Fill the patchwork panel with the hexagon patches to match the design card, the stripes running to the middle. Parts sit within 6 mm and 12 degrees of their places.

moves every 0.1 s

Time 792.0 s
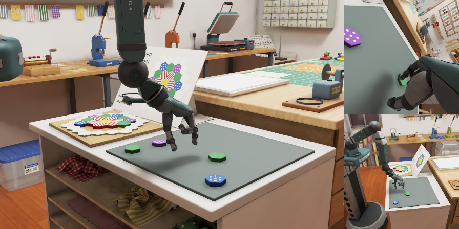C514 R506583493519596478584495553033t515513625i515580626m507543574e461445483

R526500447496508500500
R525500446496508500500
R522501449496507500500
R518504454497506500500
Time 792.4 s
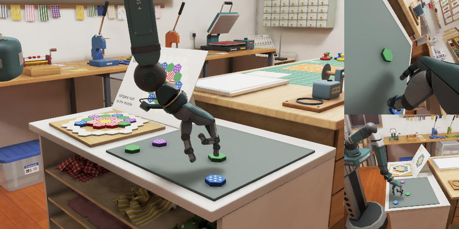C514 R517583472516594471590498544033t515513625i515580626m507543574e463447470

R513509463498505500500
R508515475498503500500
R504517486499502500500
R502516494
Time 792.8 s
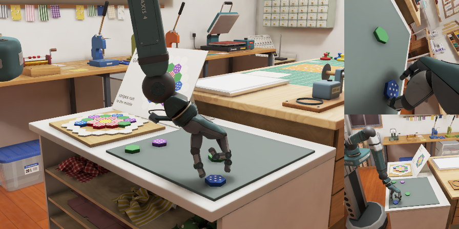C514 R521588461514594468592499539033t515513625i515580626m507543574e466453464

R500512498
R500507500
hold
R500501500
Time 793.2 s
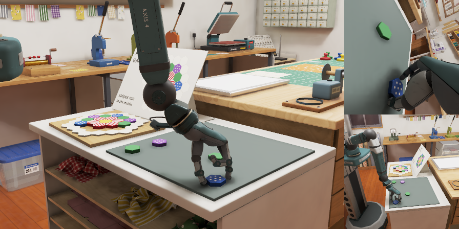C514 R521592460514594468592499538033t515513624i515580626m507543574e467456464

hold
hold
hold
Rt500505500i500495500
hold
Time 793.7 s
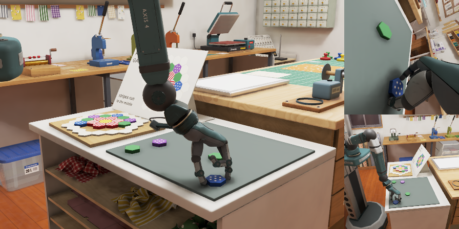C514 R521592460514594468592499538030t515515625i515577626m507543574e468456464

Rt500505500i500495500
Rt500505500i500494500
Ri500494500
Rt500501500i500498500
Rt500505499i501495499m500500499
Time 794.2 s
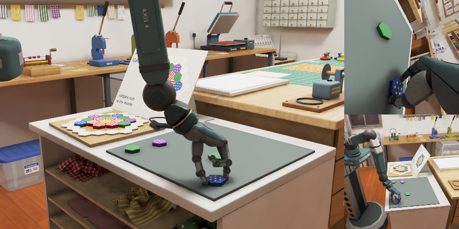C514 R521592460514594468592499538025t515518625i515573626m507543574e468456464

Rt500507499i501493499m500500497
R500500500501501500500t501509499i501492499
R500499500504504501500m500500497
R501499499507509502500t501508499m500500497
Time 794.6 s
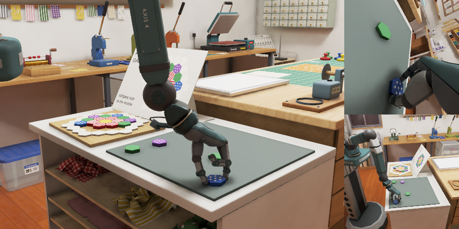C514 R521592460513594470593499536024t515519625i515573626m507544571e467456464

R502499498510513503500m500500497
R501499498510513503500
R501499498508511502500t500507499m500500497
R501499498506508501500t500504499i500496499m500500499
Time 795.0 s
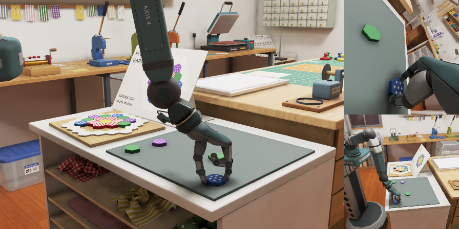C514 R521592460505598481598499519024t515519625i515573626m507544567e467455462

Rt501500500i500499500m500500501
Rt500498500i500502500
Rt500496500i500504500
hold
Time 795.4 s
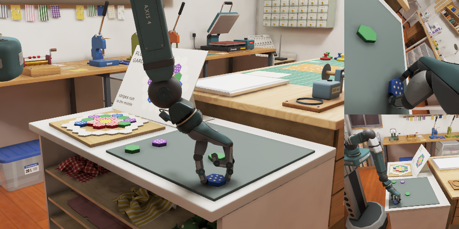C514 R521592460504599483599499516027t515517625i515575626m507544568e467455462

Rt500499500i500504500m500500501
Rt500501500i500501500m500500504
Rm500500505
hold
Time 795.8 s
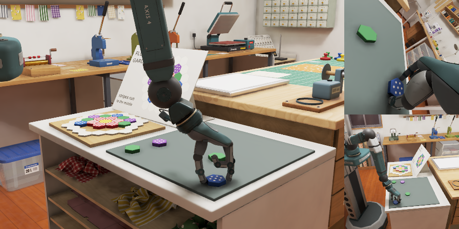C514 R521592460504599483599499516029t515516624i515578626m507543572e467455462

Rm500500502
R500499500t500505500i500493500m499500502
hold
Rt500505500i500493500
Rt500503500i500496499
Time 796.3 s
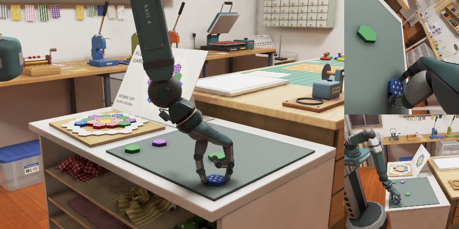C514 R521591460504599483599499516025t515519625i515574626m506543574e467455462

Rt500507499i501492498m500500497
hold
Rt501509499i501492499m501500497
Rt500508499m501500497
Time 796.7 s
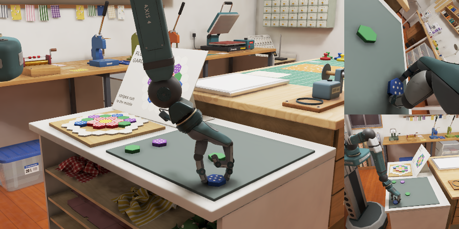C514 R521591460504599483599499516024t515519625i515572625m506543571e467455462

R500498500m500500497
R500494500
R499488501m500500497
R499481503500499500500
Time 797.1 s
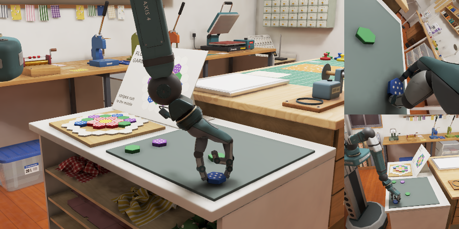C514 R521589460504599483599499516024t515519625i515572626m506543568e466452462

R497480510500498500500
R493486520500496500500t501508499m500501498
R488493532500493500500
R484497543500491499500
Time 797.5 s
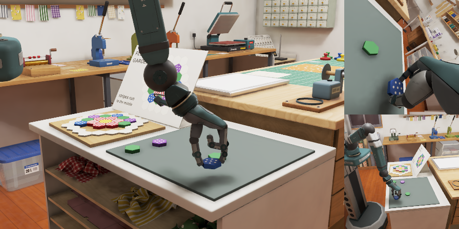C514 R518583468505598483598499522024t515519625i515572626m507544565e463446467

R480499550500489499500
R477500553500488499500
R475500553501488499500
R474500553501488499500
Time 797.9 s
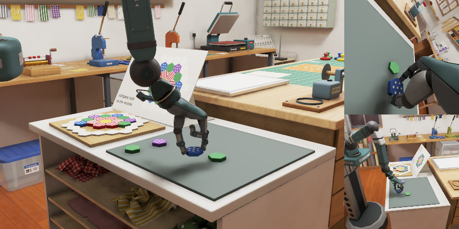C514 R509582489510598485593497538024t515519625i515572626m506544565e461444479

R473500553501487499500
R471501553501487499500
R470501552501487499500
R469500552501487499500
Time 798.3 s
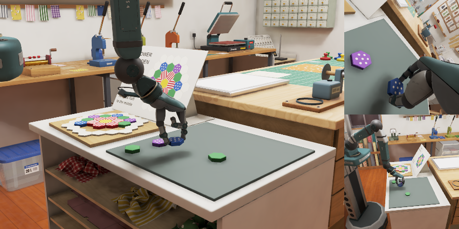C514 R497583509514598488584495555024t515519625i515572626m506544565e457444493

R468500551501486499500
R466500550501486499500
R465500549502486500500
R465500549502486500500
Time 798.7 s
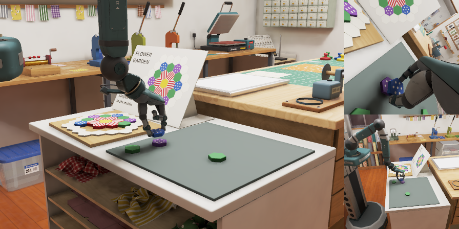C514 R483582530517598492571493570024t515519625i515572626m506544565e450444507

R464500548502486499500
R463501547502486499500
R462500546502486500500
R461500546501486500500
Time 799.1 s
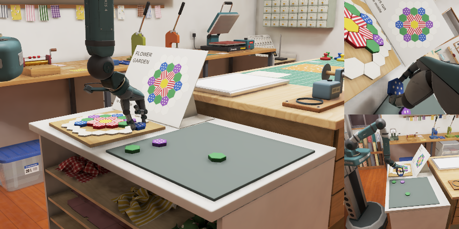C514 R468582548520598498555491583024t515519625i515572626m506544565e441445520

R462500543501487500500
R464501538502488500500
R471502530502490500500
R480504521501493500500
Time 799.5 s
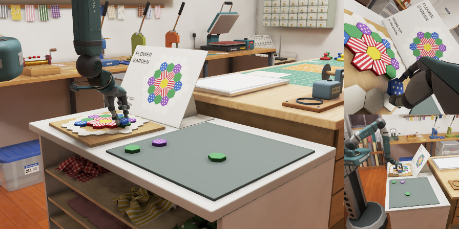C514 R454583564520598503540489591024t515519625i515572626m506544565e431446529

R488505512501496500500
R494504505
hold
R499500501
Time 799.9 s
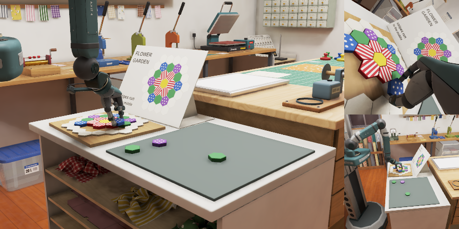C514 R451585567520598504537489592024t515519625i515572626m506544565e429448531

hold
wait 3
R500500499
R501501499
R501503499
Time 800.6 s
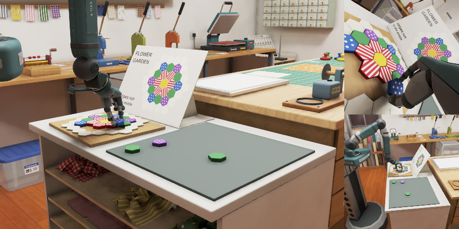C514 R451585567520598504537488592024t515519625i515572626m506544565e429448531

R500507499
R500509499
R500508500
R500505500
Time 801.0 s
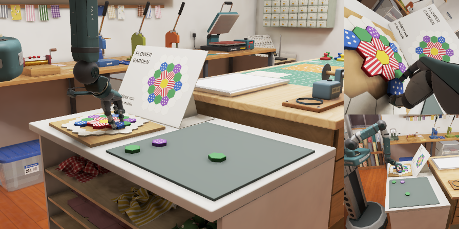C514 R451588567520598504537488592024t515519625i515572626m506544565e430451532

hold
hold
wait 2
Rt501506499i500494499
Rt500502500i500498500
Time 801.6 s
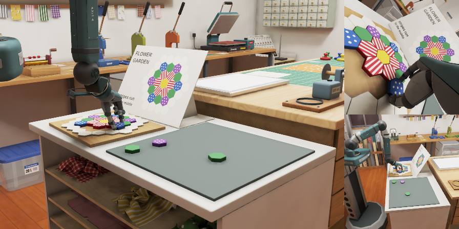C514 R451588567520598504537489592024t515519625i515573626m506544565e430451532

Rt500499500i500501500
Rt500496500i500503500
Rt500494500i500504500
Rt500492500i500507500m500499504
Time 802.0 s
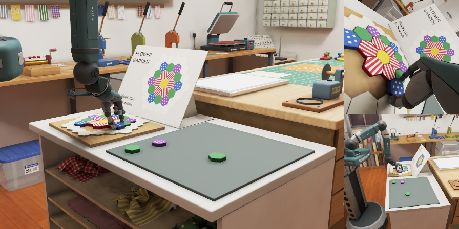C514 R451588567520598504537489592027t515518625i515576626m506544565e430451532

Rt500492500i500505500m500500506
Ri500502500m500500506
Rt501495499i500500499m500500505
R500500500
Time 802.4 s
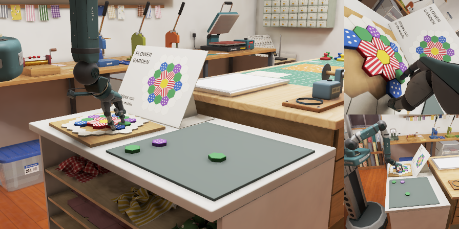C514 R451588567520598504537489592035t514512624i515581626m506544571e430451532

R500498500t501497500m500500502
R500492500
R501487499t500503500
R505487497500501500500t500505500
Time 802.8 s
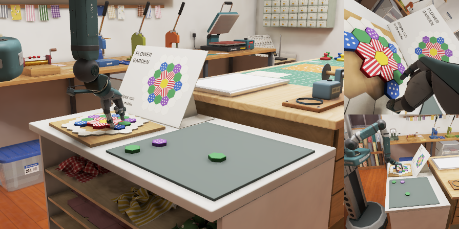C514 R451585566520598504537489592037t515509624i515580625m506544574e430448531

R511489493500503500500
R522494485500507501500
R532498477499511502500
R540500471499514503500
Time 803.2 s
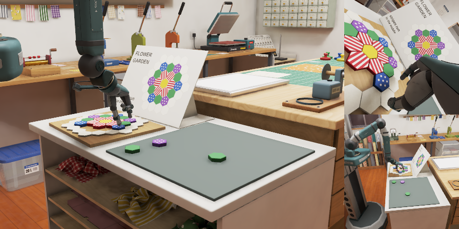C514 R459583561519598502546490588034t515513624i515580625m506544574e434446526

R545499467500515503500
R547499464500516502500
R547500462500516502500
R546500461500516503500
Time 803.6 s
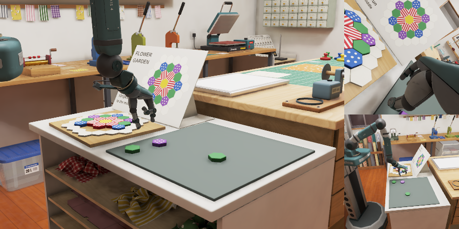C514 R478582547515599498565492576033t515513624i515580625m506544574e444445516

R546500461500515503500
R545499460500515502500
R544500458500515502500
R543500457500515502500
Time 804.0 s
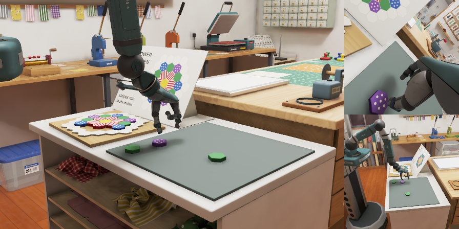C514 R496583532510599495580495559033t515513624i515580625m506544574e453446504

R543499457500514502500
R541499456500514502500
R540500454501514502500
R538501454501514502500
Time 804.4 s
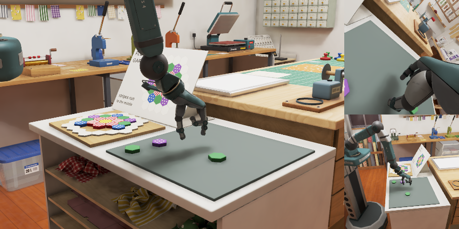C514 R514583514505600495591498541033t515513624i515580625m506544574e459447492

R534502456501512502500
R527505464501510501500
R520510472500507501500
R512515483500504500500
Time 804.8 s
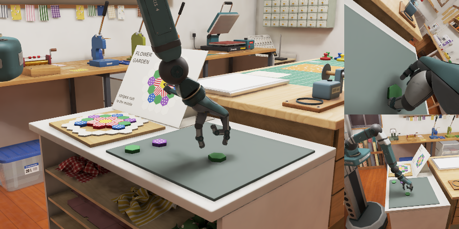C514 R525584501502600496596499528033t515513624i515580625m506544574e464451483

R505518491
R501515496
R500510498
R500505499
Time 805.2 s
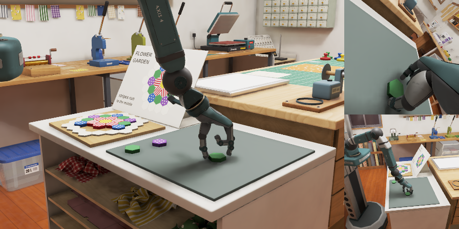C514 R527591498502600495597500526033t515513624i515580625m506544574e466457483

R500502500
hold
hold
Rt500504500i500495500
hold
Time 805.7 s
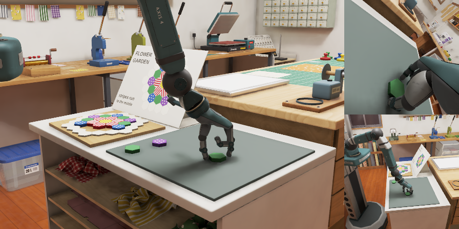C514 R527592498502600495597499526032t515514624i515579625m506544574e467457483

Rt500504500i500495500
Rt500504500i500496500
Ri500496500
Rt500504500i500496500
Rt500502500i501498500
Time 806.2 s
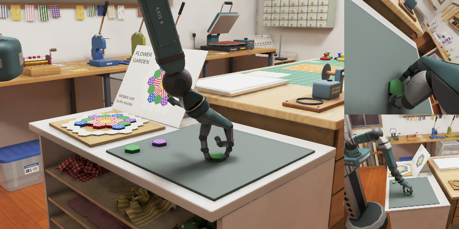C514 R527592498502600495597499526025t515518624i515574625m506544574e467457483

Rt500505499i501495499m500500497
R500499500
R500496500t500507499i500493499m500500497
R500491500m500500497
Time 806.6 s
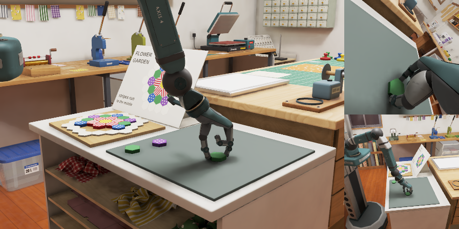C514 R527591498502600495597499526024t515519624i515573625m507544571e466457483

R499484501m500500497
R496479504m500500497
R490482513500498500500
R483489522500495500500m500500497
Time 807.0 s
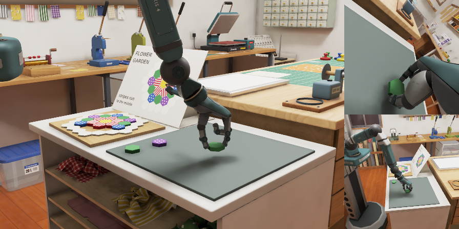C514 R525584500502600496596499527024t515519624i515573625m507544567e463450483

R474495532500493500500
R467499538501492499500
R462500541501491499500
R460500542501490500500
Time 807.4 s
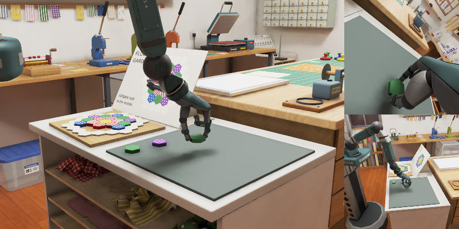C514 R512582514504600497592498538024t515519624i515573625m507544565e459447492

R458500542501489500500
R457500541502489499500
R456500540502489499500
R455501539502489500500
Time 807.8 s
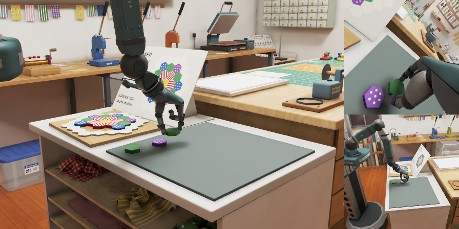C514 R497582528505600499586496551024t515519624i515573625m507544565e453445503

R453501538502488500500
R452500537502488500500
R451500535502488500500
R451500534502488500500
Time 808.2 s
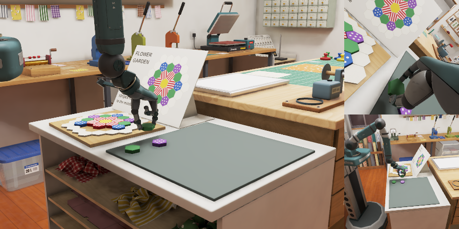C514 R475582545506600503575494566024t515519624i515573625m507544565e445444515

R450500533502487500500
R450500532502487500500
R448500531502487500500
R448500530502487500500
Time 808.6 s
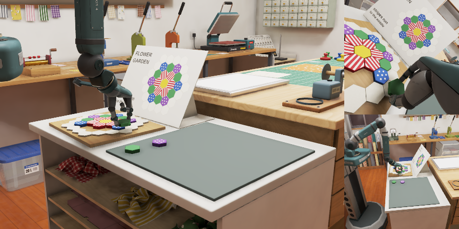C514 R454582557506600506561492579024t515519624i515573625m507544565e434444526

R447501529502486500500
R447501527502486501500
R451500524502488501500
R457501521502489501500
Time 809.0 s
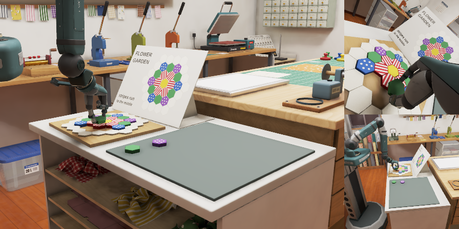C514 R435582567504599509547490588024t515519624i515573625m507544565e421445534

R468503515501492501500
R479505510501495501500
R489504505
R496503502501499500500
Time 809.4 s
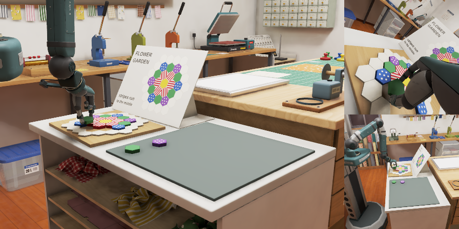C514 R423584572503599511537489592024t515519624i515573625m507544565e415447538

hold
hold
hold
R499501500
R499504500499500501500
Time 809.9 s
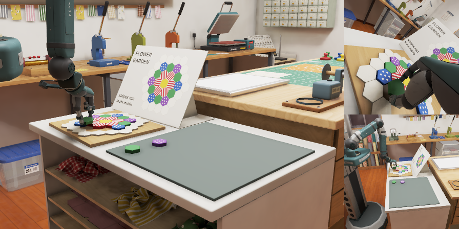C514 R423585572503599512537488592024t515519624i515573625m507544565e414448538

R499507500
R499509500
R500508500
R500505501
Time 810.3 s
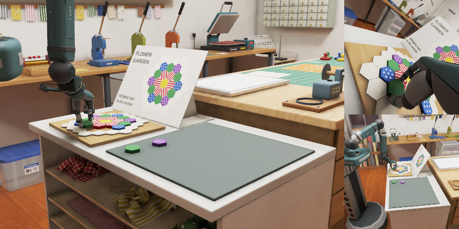C514 R423588572502599510537490592024t515519624i515573625m507544565e415450540

hold
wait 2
Rt500503500i500497500
Rt499500500i500499500
Rt500498500i500502500
